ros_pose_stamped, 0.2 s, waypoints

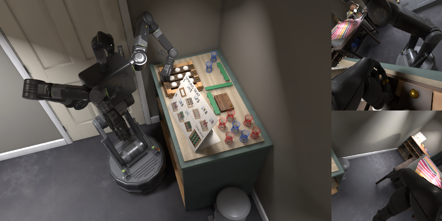R 397 -175 463, 0 0 -100, 100 0 0, 96, tips 15 -12 123, 21 106 124, 4 106 125, -13 107 122, -28 104 102. L -19 439 61, 0 -2 -100, -30 95 -2, 4, tips 18 -34 106, 18 -60 108, 7 -45 63, -10 -43 56, -22 -42 51. Base. Camera 1188 -463 1607, -50 36 -79, 66 75 -8
right_pose: {position: {x: 0.3973, y: -0.1746, z: 0.4632}, orientation: {x: -0.707, y: -0.707, z: 0.000, w: 0.001}}
right_gripper: {position: 0.0960}
right_thumb: {thumb_x: 0.0149, thumb_y: -0.0120, thumb_z: 0.1231}
right_index: {index_x: 0.0211, index_y: 0.1056, index_z: 0.1242}
right_middle: {middle_x: 0.0039, middle_y: 0.1063, middle_z: 0.1253}
right_ring: {ring_x: -0.0125, ring_y: 0.1067, ring_z: 0.1216}
right_little: {little_x: -0.0282, little_y: 0.1043, little_z: 0.1022}
left_pose: {position: {x: -0.0192, y: 0.4392, z: 0.0607}, orientation: {x: -0.152, y: 0.988, z: -0.012, w: 0.000}}
left_gripper: {position: 0.0042}
left_thumb: {thumb_x: 0.0178, thumb_y: -0.0337, thumb_z: 0.1060}
left_index: {index_x: 0.0183, index_y: -0.0602, index_z: 0.1075}
left_middle: {middle_x: 0.0067, middle_y: -0.0455, middle_z: 0.0632}
left_ring: {ring_x: -0.0098, ring_y: -0.0433, ring_z: 0.0564}
left_little: {little_x: -0.0220, little_y: -0.0418, little_z: 0.0512}
base: {forward: 0.0000, left: 0.0000, turn_left: 0.000}

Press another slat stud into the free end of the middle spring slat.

right_pose: {position: {x: 0.3976, y: -0.1747, z: 0.4630}, orientation: {x: -0.707, y: -0.707, z: 0.001, w: 0.000}}
left_pose: {position: {x: -0.0192, y: 0.4392, z: 0.0527}, orientation: {x: -0.155, y: 0.988, z: -0.008, w: 0.003}}
left_gripper: {position: 0.0000}
left_thumb: {thumb_x: 0.0188, thumb_y: -0.0457, thumb_z: 0.1005}
left_index: {index_x: 0.0203, index_y: -0.0487, index_z: 0.1011}
left_middle: {middle_x: 0.0067, middle_y: -0.0449, middle_z: 0.0624}
left_ring: {ring_x: -0.0103, ring_y: -0.0430, ring_z: 0.0559}
left_little: {little_x: -0.0213, little_y: -0.0409, little_z: 0.0518}
base: {forward: 0.0000, left: 0.0004, turn_left: -0.001}
